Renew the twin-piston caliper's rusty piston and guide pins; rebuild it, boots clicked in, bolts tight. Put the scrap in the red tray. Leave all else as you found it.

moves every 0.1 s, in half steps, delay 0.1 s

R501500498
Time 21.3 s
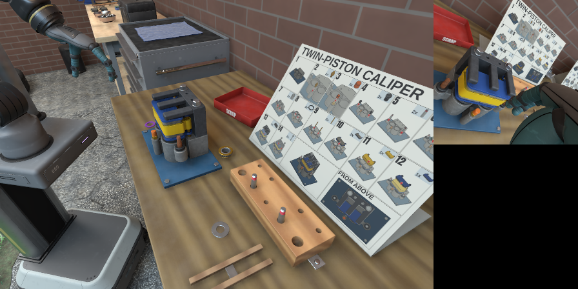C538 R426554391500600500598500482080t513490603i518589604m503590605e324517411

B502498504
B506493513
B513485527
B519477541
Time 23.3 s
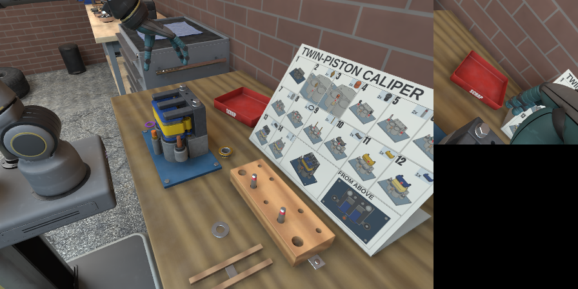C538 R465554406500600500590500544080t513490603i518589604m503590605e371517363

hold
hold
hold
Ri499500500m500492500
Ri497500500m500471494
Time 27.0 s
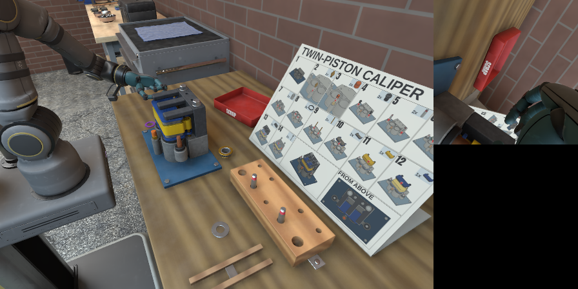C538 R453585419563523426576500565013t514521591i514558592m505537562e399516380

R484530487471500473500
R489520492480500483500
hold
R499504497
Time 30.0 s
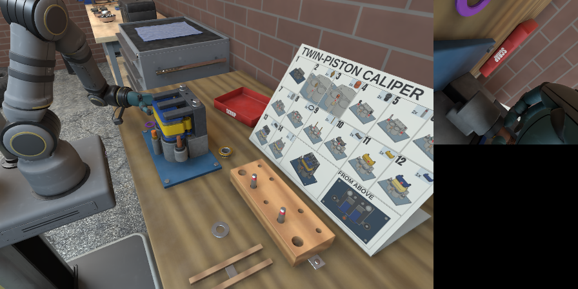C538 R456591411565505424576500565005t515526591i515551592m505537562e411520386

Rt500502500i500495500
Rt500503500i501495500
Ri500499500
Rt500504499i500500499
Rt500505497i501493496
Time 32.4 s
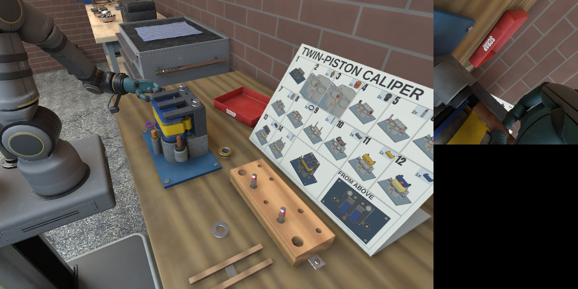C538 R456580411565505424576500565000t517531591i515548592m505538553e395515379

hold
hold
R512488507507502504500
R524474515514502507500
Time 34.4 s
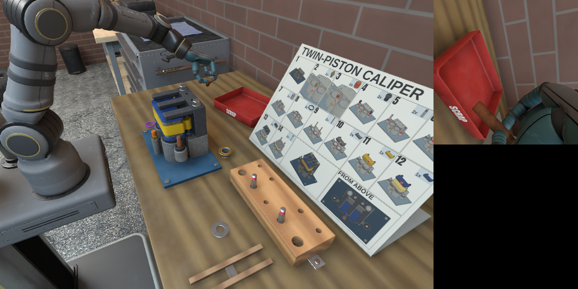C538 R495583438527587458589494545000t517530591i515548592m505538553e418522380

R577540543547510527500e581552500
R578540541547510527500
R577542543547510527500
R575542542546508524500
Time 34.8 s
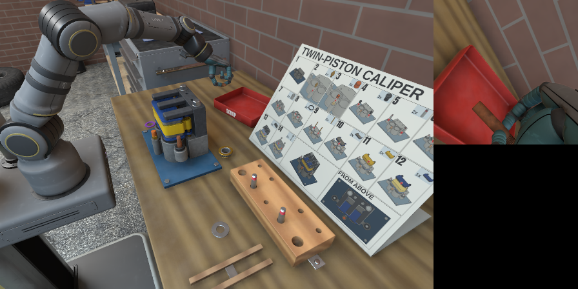C538 R506590446512597480592497539000t517530591i515548592m505538553e431531381

R565536534541508521500
R553530528532506517500
R534518518521504511500
hold
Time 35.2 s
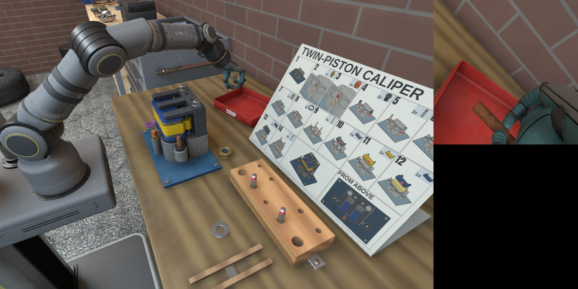C538 R515595451501600498593500536000t517530591i515548592m505538553e439539382

hold
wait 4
R500498500
R497498501
hold
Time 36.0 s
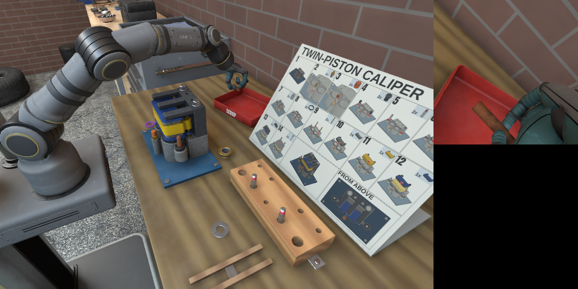C538 R515596452500600500594500535000t517530591i515548592m505538553e440540382

hold
hold
Rt500525478i507473474
hold
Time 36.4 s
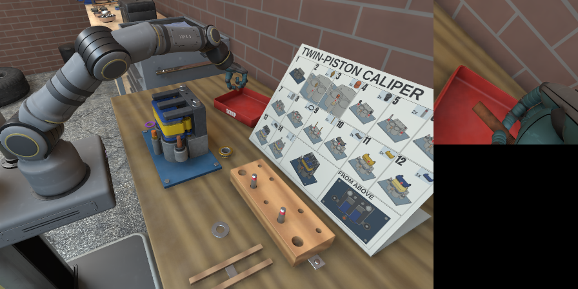C538 R515596452500600500594500535000t517530591i515548592m505538553e440540382

hold
R502516496
R503536495
R504560493
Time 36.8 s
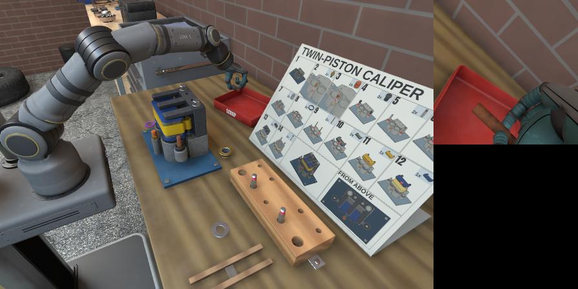C538 R515597452500600500594500535000t516531591i515548592m505538553e440540382

R503572495
R502572496
R501566498
R501550498e511516501
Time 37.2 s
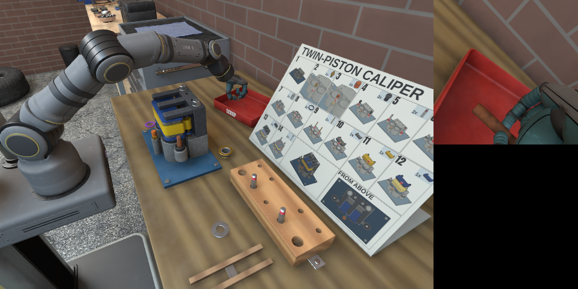C538 R516608451500600500594500535000t516531591i515548592m505538553e441542382

R498536499
R498522499
hold
hold
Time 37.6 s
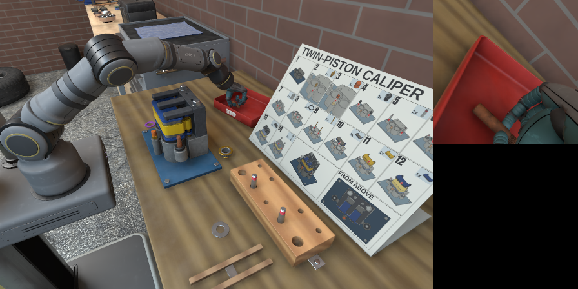C538 R515613451500600500594500535000t515531590i515548592m505538553e442544382

hold
R501500498
Rt504524480i507472473
Rt503519486i505477481
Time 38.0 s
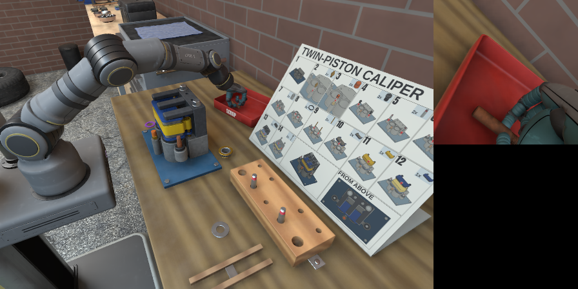C538 R515613451500600500594500535000t512531590i515548592m505538553e442544382

Rt501507496i502490495
Rt501500500i500501500
Rt501499500
Rt501499500i498503500
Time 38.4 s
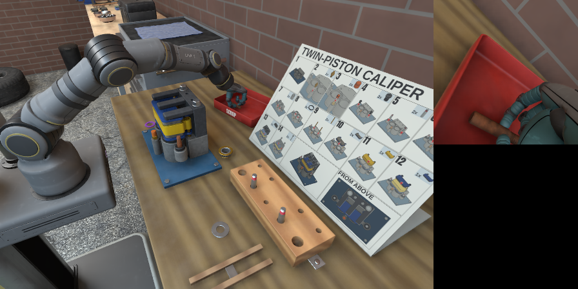C538 R516613451500600500594500535001t512529590i516550593m505538553e442544382

Rt501498499i499502499
Rt501494499i499505499m500500501
Rt501491500i499508499m500499505
Rt501493501i499506500m500500505
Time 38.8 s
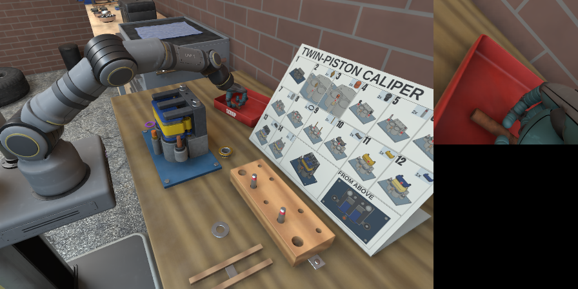C538 R516613451500600500594500535008t513525590i515554592m505537554e442544382

Rm500500505
R500496500t501499501m500500505
R500480500i500500499
R501456498m500499503
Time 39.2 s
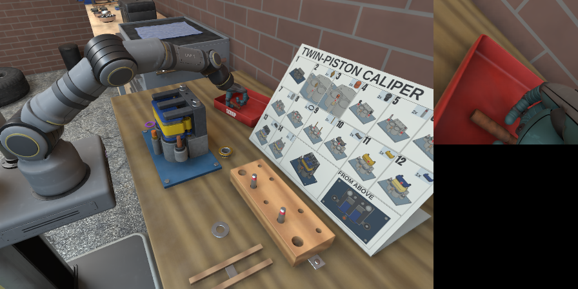C538 R516612451500600500594500535014t514521591i514558592m505537561e442544382

R501424494502502501500t500501500m500500502
R502396488506502501500
R502378470516502504500
R501366451528502508500e477458432
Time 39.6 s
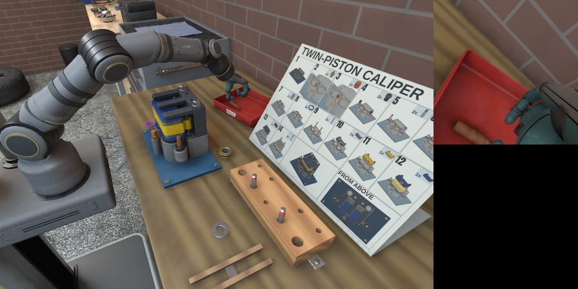C538 R516599450500600503594500535013t514522591i514558591m505537562e440540380

R502362431537502511500e475460410
R501360421543504513500e474468403
R502362415545504513500
R500362414547504513500
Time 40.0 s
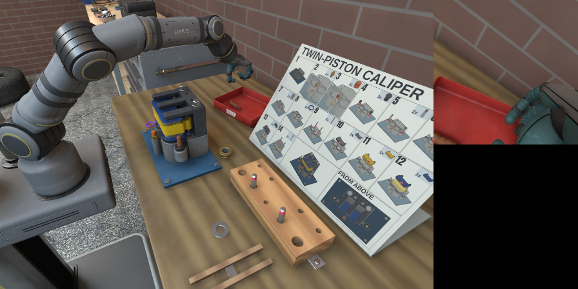C538 R516579440494597523595498532013t514522591i514558591m505537562e436534366

R495364411547504513500
R489366409547504513500
R483372403549504514500
R477382398549504514500e463504408
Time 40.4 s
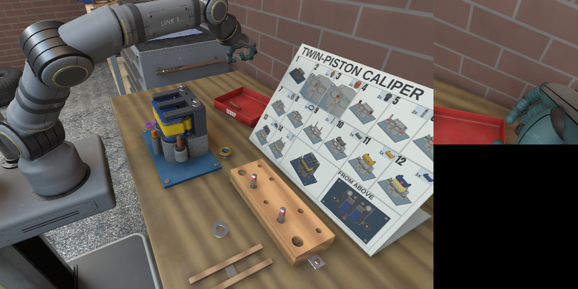C538 R514558427489588546595497530013t514522591i514558591m505537562e431532353

R469400391551504515500
R462424387551504515500
R455464384553504515500
R449504383553504515500
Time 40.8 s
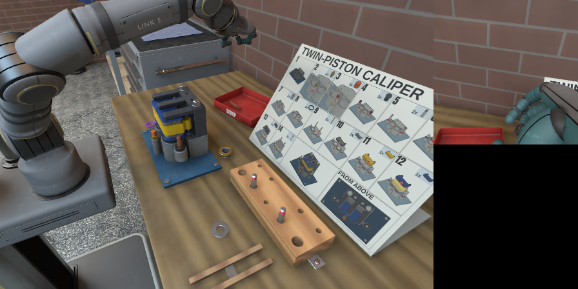C538 R509545412484572567596497526013t514522591i514558591m505537562e424534338

R443544380551504515500
R438572382551504515500
R434588381549504514500
R430594384549504514500
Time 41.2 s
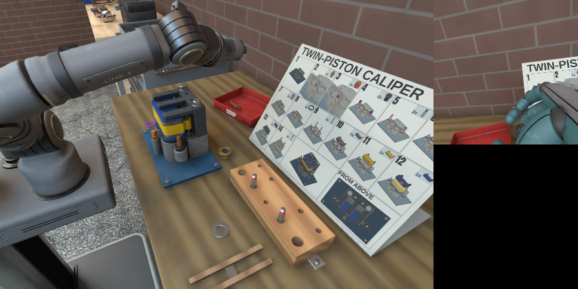C538 R500552394482550584597497523013t514522591i514558591m505537562e412545319

R428596388545502513500
R426600391543502513500e408634429
R429608399539502512500
R431614407537502511500
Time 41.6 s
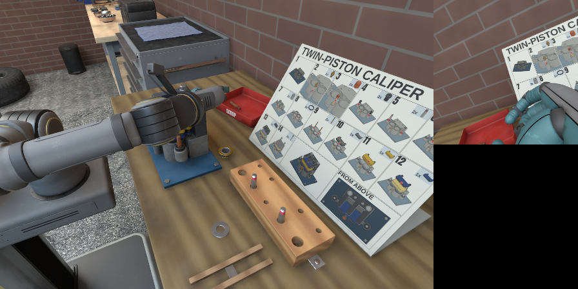C538 R489566377481528594598498520013t514522591i514558591m505537562e398565306

R434618415534502509500
R438616424529502509500
R446600449525500509500
R456582477520500506500
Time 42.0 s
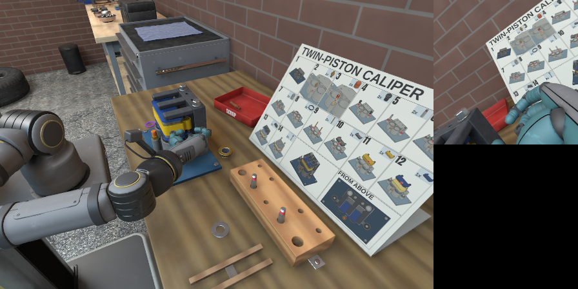C538 R480583365482511598598499518013t514522591i514558591m505537562e385582304

R469556508
R479536532
R486522544
R489514546
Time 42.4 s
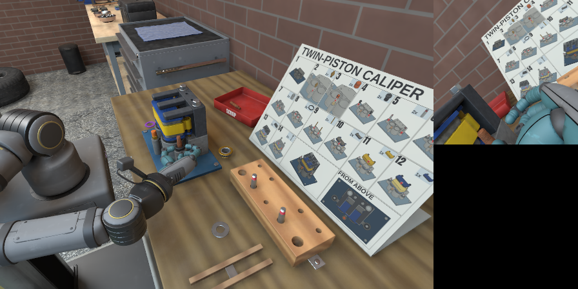C538 R475590367482505598598499518013t514522591i514558591m505537562e381587305

R493508535
hold
hold
hold
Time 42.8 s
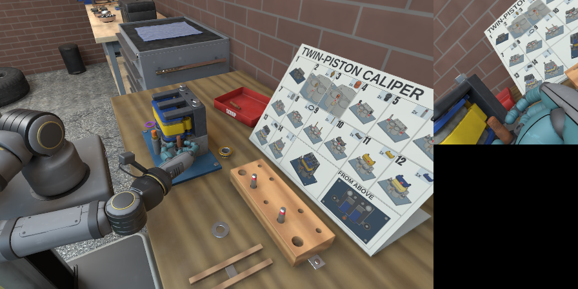C538 R474591371482505598598500519013t514522591i514558591m505537562e381587305

hold
hold
hold
R504500502
R505500503
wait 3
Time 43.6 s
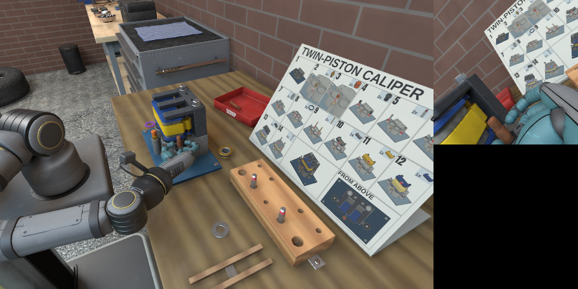C538 R474591372481505598598500519013t514522591i514558591m505537562e381587305

hold
Rt500504500i500495501
hold
hold
Rt500503500i501494500
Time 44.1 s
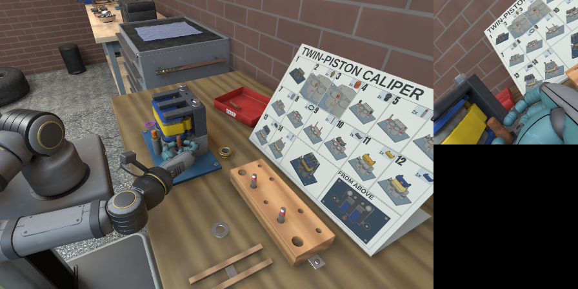C538 R475591372481505598598500519007t514525591i515554592m505537562e381587305

Ri501494499
Ri501494499
Rt500502500i500494500
Rt500502500i500500499
Rt501503497i501495497
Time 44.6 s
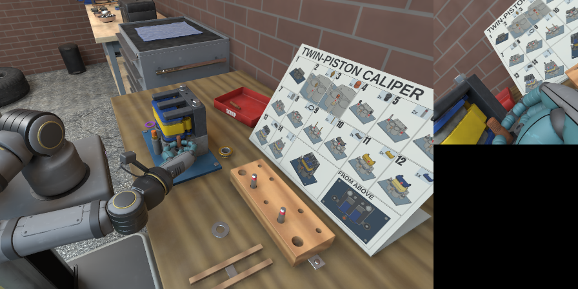C538 R475591372481505598598500519002t515528590i515548592m505537562e381587305

Rt502515491i504485489m500500498
Rt504523483i506477481m500500497
Rt504526480i507475477
R499498502t504527479i507474476m500500497
R499494502m500500497
R499492502
R501488503i507473475m500500497
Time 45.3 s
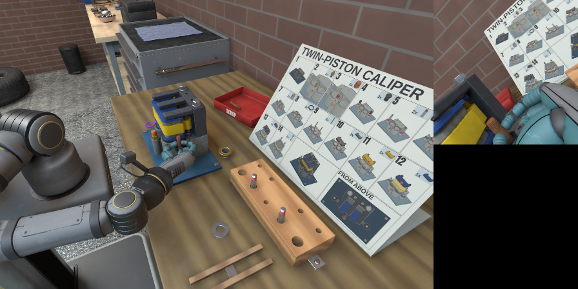C538 R475591372481505598598500519001t515529591i515548592m505537558e381587305

R501486503
R501484503
R501482503m500500498
R501478503e498494499
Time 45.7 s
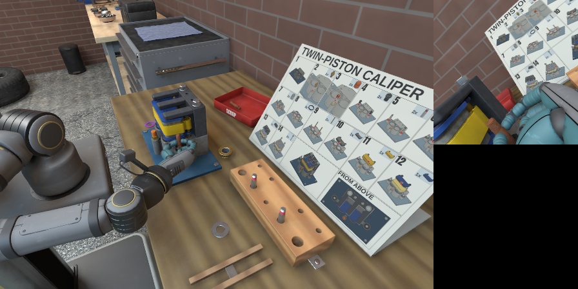C538 R475590372482505598598500519001t515529591i515548592m505537555e381586305

R501472503e498494499
R502462501m500501498
R501458498
R501456498
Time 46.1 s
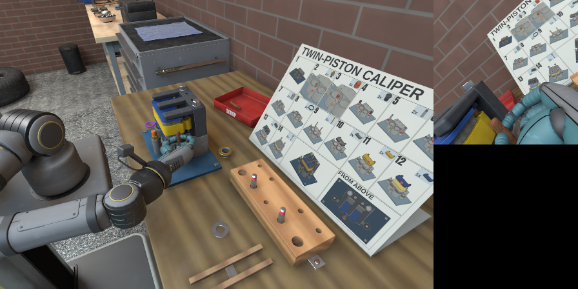C538 R474586372481505598598500519000t514530590i515548592m505537553e381585305

R501464498500500500500
hold
R502490501
hold
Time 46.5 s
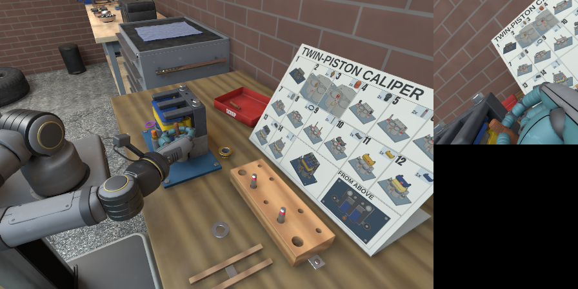C538 R474580372482505598598500519000t513531589i516548592m505538553e381583304

hold
hold
R503480506497500501500t507524481
R508454511494500499500
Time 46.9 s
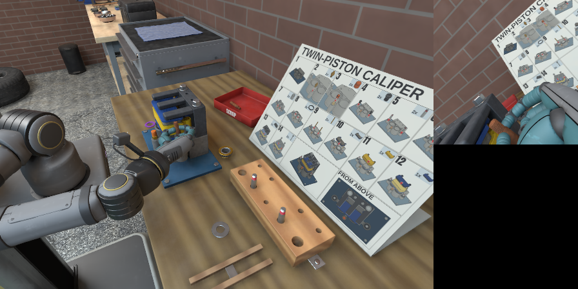C538 R474580372481505598598500519000t512531589i516548592m505538553e381583304

R516414522490500497500
R521388534484498496500
R531370553476498494500
R539370572466496491500
